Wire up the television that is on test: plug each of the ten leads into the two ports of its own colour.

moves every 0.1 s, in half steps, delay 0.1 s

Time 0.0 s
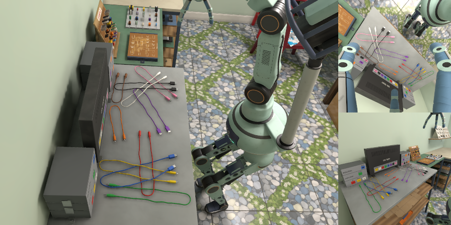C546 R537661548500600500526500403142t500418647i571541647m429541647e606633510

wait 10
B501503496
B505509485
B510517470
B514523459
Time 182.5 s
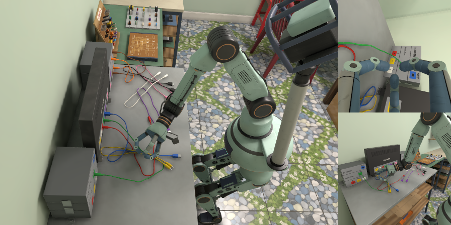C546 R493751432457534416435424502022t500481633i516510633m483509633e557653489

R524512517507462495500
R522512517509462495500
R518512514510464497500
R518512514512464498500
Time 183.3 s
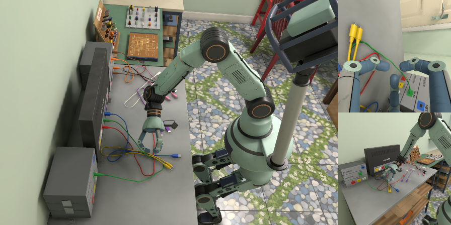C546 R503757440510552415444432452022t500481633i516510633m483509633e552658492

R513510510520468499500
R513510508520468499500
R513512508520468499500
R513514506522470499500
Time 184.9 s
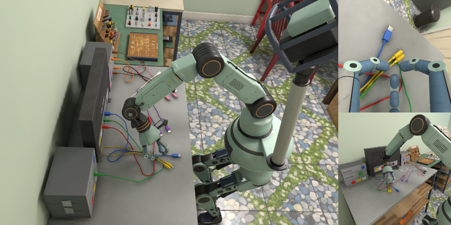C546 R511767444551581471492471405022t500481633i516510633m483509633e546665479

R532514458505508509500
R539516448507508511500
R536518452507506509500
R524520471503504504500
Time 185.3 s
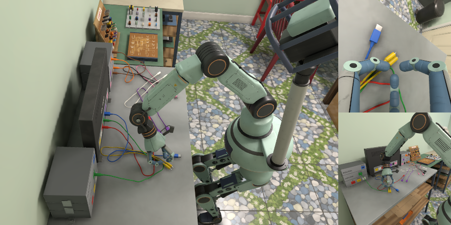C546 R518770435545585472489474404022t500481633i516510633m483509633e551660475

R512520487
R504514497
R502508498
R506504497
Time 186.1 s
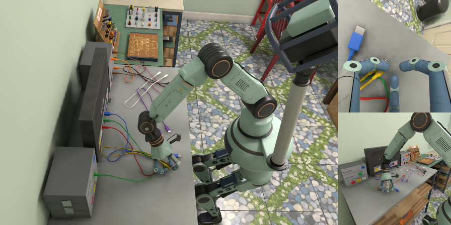C546 R523774431543586472488474404022t500481633i516510633m483509633e552660473

R524500485
R524500485
R524500485
R524500487
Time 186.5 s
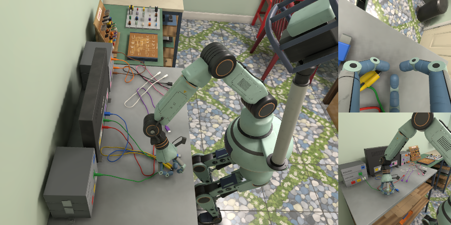C546 R528774428543586472488474404022t500481633i516510633m483509633e555658472

R524500487
R520500488
R513498492
R507490495
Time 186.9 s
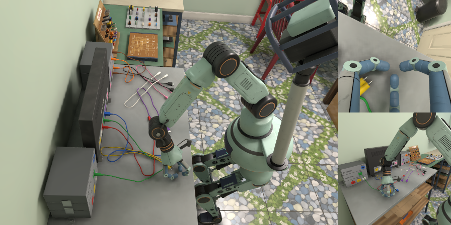C546 R533774425543586472488474404022t500481633i516510633m483509633e556657471

R498484504
R475484535498498498500
R458488561
R468494546498498498500
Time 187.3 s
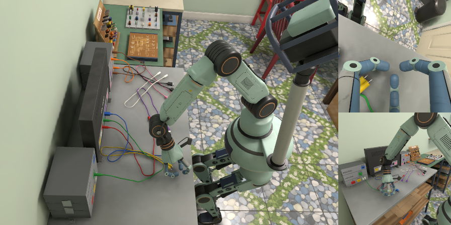C546 R529771431544585471489473404022t500481633i516510633m483509633e556656474

R490498517
hold
hold
R472504494502502502500
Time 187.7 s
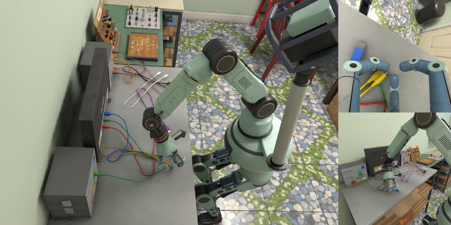C546 R527771434545585471489473404022t500481633i516510633m483509633e555656475

R451510492504504502500
R463516493502502502500
R488518497
R500514500
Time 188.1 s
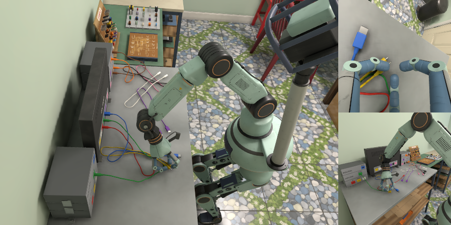C546 R520773432543586472488474404022t500481633i516510633m483509633e551661474

R500510500
R500506500
hold
hold
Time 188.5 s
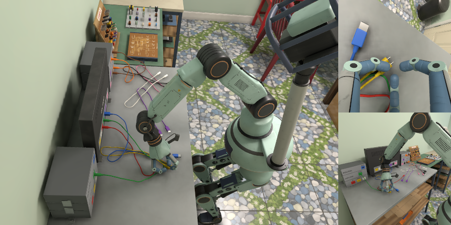C546 R520775432543586472488474404021t500482632i516510633m483509633e551661474

hold
Rt500498501
hold
hold
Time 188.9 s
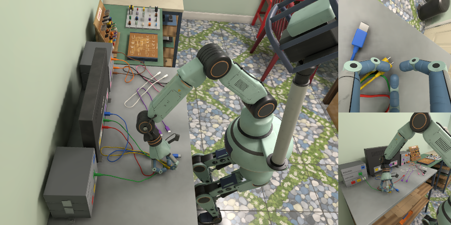C546 R520775432543586472488474404022t500482632i516510633m483509633e551661474

Rt500498502
hold
hold
hold
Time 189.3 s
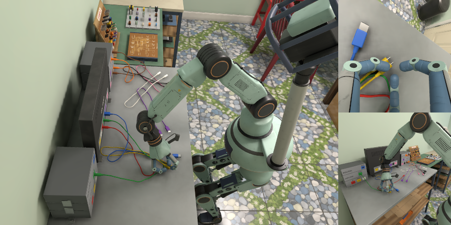C546 R520775432543586472488474404022t500481632i516510633m483509633e551661474

R502502498
R507504495t500498502
R513504492
R520504488
R524504485t500497502
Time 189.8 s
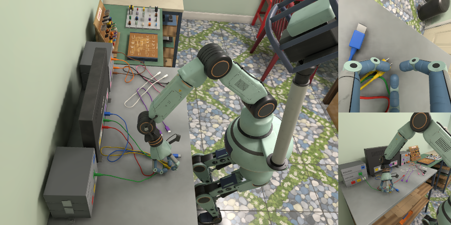C546 R522775431543586472488474404022t500482632i516510633m483509633e552660473

R526504485
R528504483
R528502483
R526498485t500501499
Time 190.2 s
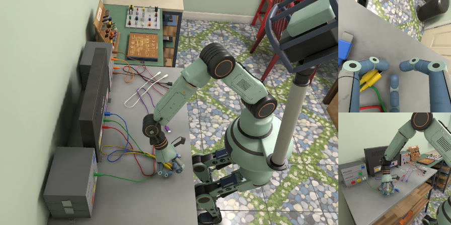C546 R528776427543586472489474404023t500479634i516510633m483509633e554658472

R524498485t500502499
R522500487
R517500490
R511500493
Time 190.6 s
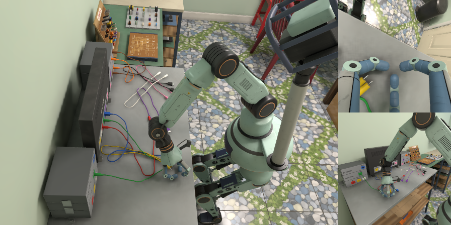C546 R533775425543586472488474404022t500481633i516510633m483509633e556657471

R504500499
hold
hold
R500486500t500496500i504502500m497502500
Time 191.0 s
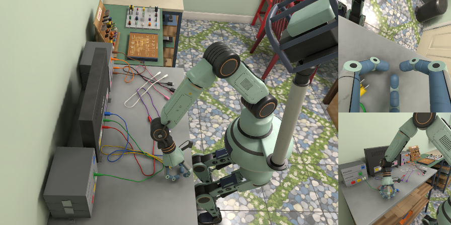C546 R534775424543586472488474404022t500481633i516510633m483509633e556657471

R498474500t500494500i505503500m495503500
R488476502t500487502i515509506m485509506
R475486505t500486507i517510510m483510510
R471490504502500500500t500484510
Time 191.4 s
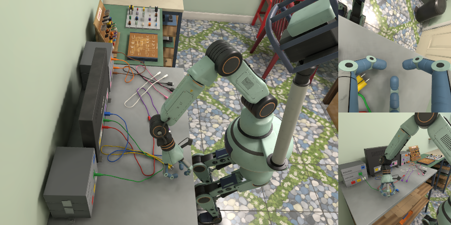C546 R531771425543586471488474404048t500469635i528516638m472516638e557655472

R473490505
R471488504500498502500
R471488506i501500501
R471490506
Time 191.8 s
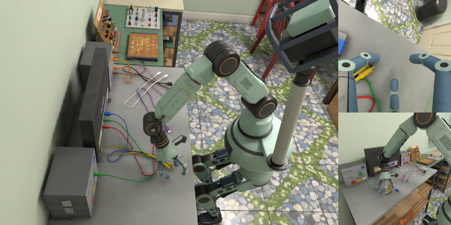C546 R524768426542586472490474404066t500459644i536521643m465520643e556657472

R471488504t500500499
R471488504502498500500
R475492505
R483500504
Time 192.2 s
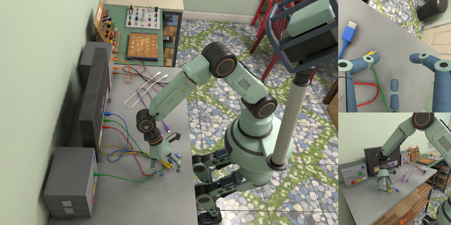C546 R519766427543586474490475404066t500459643i536520643m465520643e554659472

R494508501
hold
hold
hold
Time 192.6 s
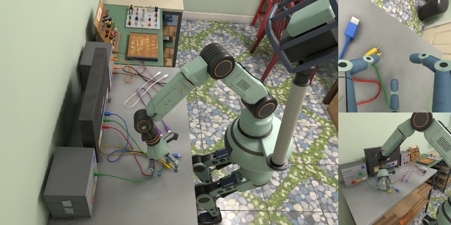C546 R518767427543586474490475404066t500459643i536520643m465520643e553659472

R506516499
R508528497
R506524499
R500514500500500502500
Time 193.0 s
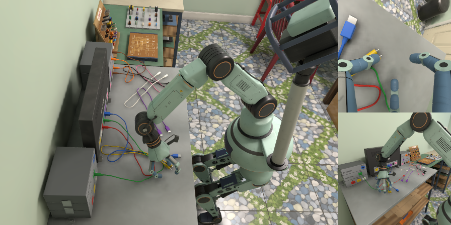C546 R519771427543586474490475404066t500459643i536520643m465520643e552661471

R496510501
R494508503
R493508505
R493508505
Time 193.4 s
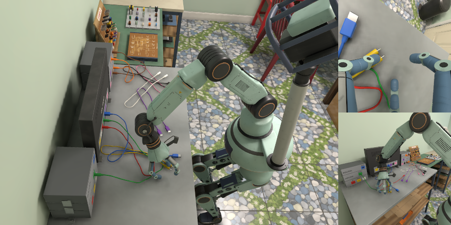C546 R518773428542587474490475404065t500460642i536520643m465520643e551662471

R494508503t500498501
R495506505
R500504512
R500502516m499500501
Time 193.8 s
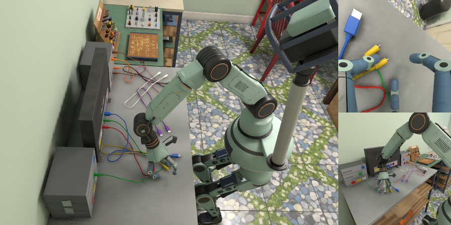C546 R517774429542587473490475404065t500461643i536520643m465521643e550662472

R492502515
R480502512
R475502509t500497501
R475502507
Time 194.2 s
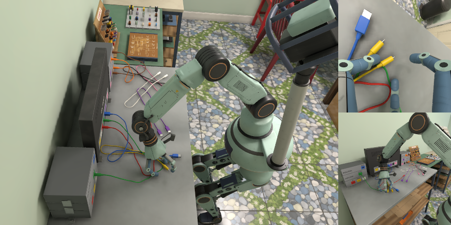C546 R514773432542587474491475404065t500460643i536520643m466521643e549664473

R483492506t500497500
R494482503t500501497i495498494m503497494
R500474500t500505494
R500474502t500508493i491495490m508495490
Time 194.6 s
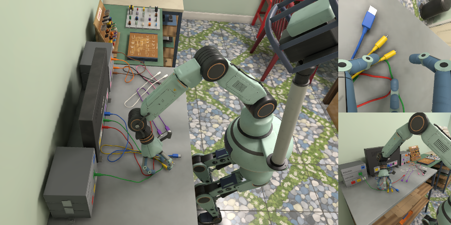C546 R512770432542587473491475404060t500461641i532519639m468518639e549663474

R499484510t500512492i490494494m510494494
R500494518498500498500i491494496m510494496
R501498520i492495498m509495498
R501500520t500503499i495497499
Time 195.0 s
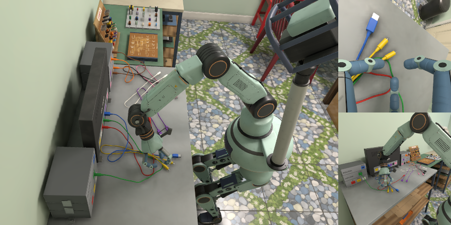C546 R512768436543586473490474404036t500472633i522513633m478512633e550662476

R501500520500500498500t500503500i495497500m505497500
R501498522t500504500i496498500
R501498522498500498500t500505500
R501498520t500503499i499500499m501500499
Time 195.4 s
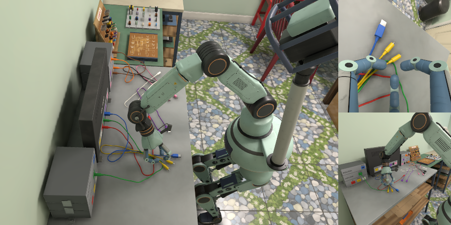C546 R512768441544585472490474404026t500477633i517510633m483510633e550661478

R499500520t500504499i497498498m503498498
R499500522t500504500i500499500m501500500
R501500522500500498500t500501499i498499499m503499499
R501498520498500498500t500502501i501501501m499501501
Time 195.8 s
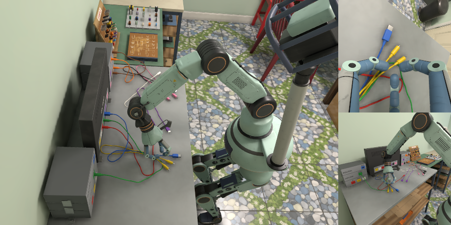C546 R512767445544585472490474404021t500480632i516509632m485509632e550661480

R500500512
Rt500501501
hold
hold
R503500488502502500500t500488500i510506500m490506500
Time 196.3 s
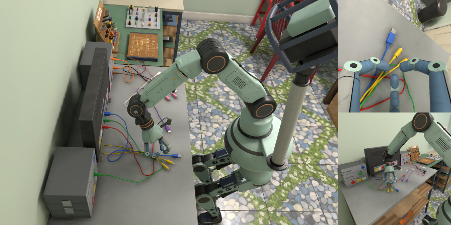C546 R512767447545585471490473404022t500481633i516510632m484510633e550661481

R505500478t500484505i519511510m481511510
R505500476502502502500t500481509
R507502479t500487509i512507509
R507502477500502502500
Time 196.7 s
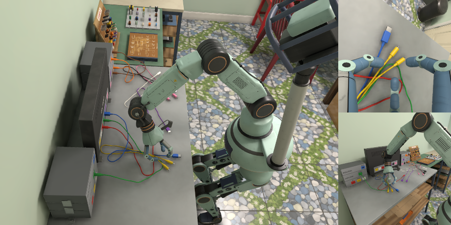C546 R513768443543586472488474404059t500464639i533519641m467519642e551660479

R507502477500504502500
R507500477502504502500
R507500477
R505500476502502502500
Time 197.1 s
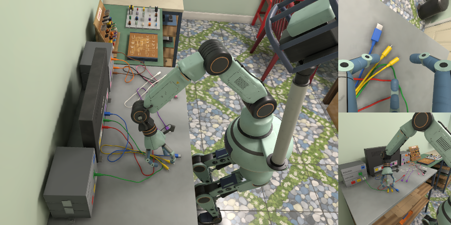C546 R515768437542586472487475404066t500460643i536521643m465521643e552659477

R505502476
R507502477500502502500
R507502477500504502500
R507500477
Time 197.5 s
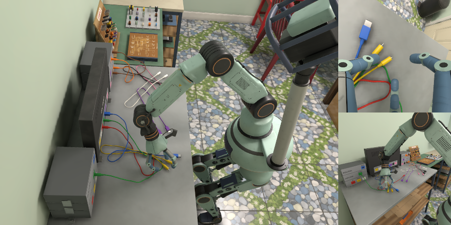C546 R516768432540587471485475404066t500459643i536521643m465521643e553659475

R507502479502502500500
R503514488
R501524496
R500526500
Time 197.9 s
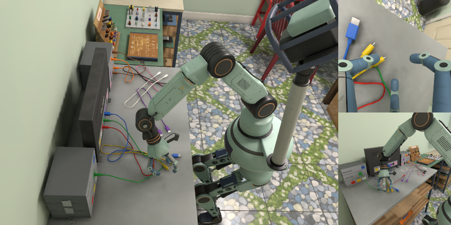C546 R517770429539587472484476404066t500459643i536521643m465521643e552660473

R498522498
R493512489
R489504478
R485504472
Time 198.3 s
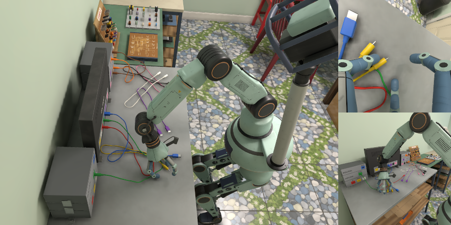C546 R516774427539587472484476404065t500460643i536521643m466520642e550662471

R485504472m498500501
R485504476t500499501
R486502480t500502497i497498496m501499497
R495488493t500504498i496498499m502498499
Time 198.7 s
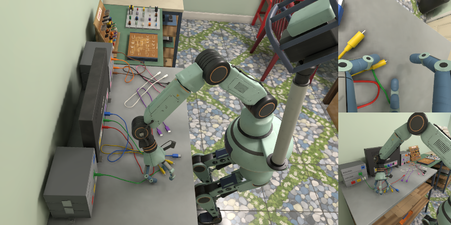C546 R513774422539587472484476404065t500459643i536521643m466520643e549665469

R503474506t500507497i493496499m507496498
R504474519498498500500t500509497i491494498m510494497
R499486526498496500500t500500498i498499494m502499494
R496494530498494498500t500505495i495497491m505497492
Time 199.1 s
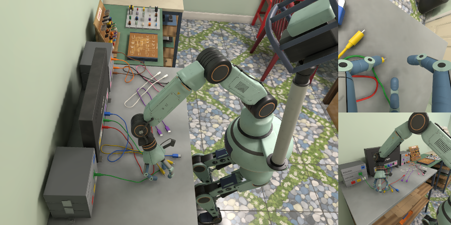C546 R513769424540587471485475404048t500467639i528516641m473515639e551662471

R496496532498494498500t500505494i496498493m504498494
R496498530500494498500t500507495i494496496m507496497
R496500530500494498500t500505497i494497499
R496500530498494498500t500504499i495497500m505497500
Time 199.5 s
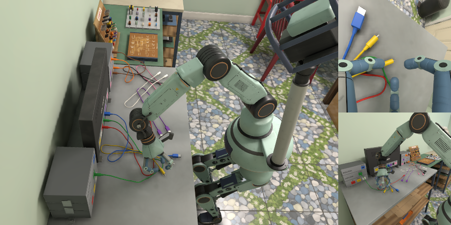C546 R512769431542586473489475404035t500473633i522513633m479512633e550662474

R496498530498494498500t500504500i496497500m504497500
R496498530t500504500i496498500
R496498530500494498500t500503499i499499499m501499499
R496498530500494498500t500504498i496498497m503498497
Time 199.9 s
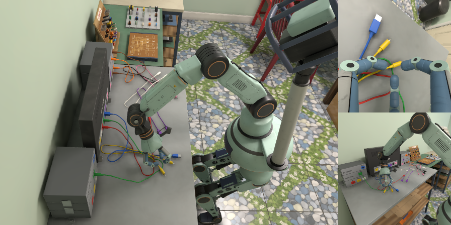C546 R511768437544586473492474404026t500477633i518510633m483510633e549662476

R496500530498494498500t500500499i499499499m502500499
R496498530498494498500t500501499i496498498m504498498
R496498528500494500500t500502502i501500502m499501502
R498500516t500501500i499500500m501500500
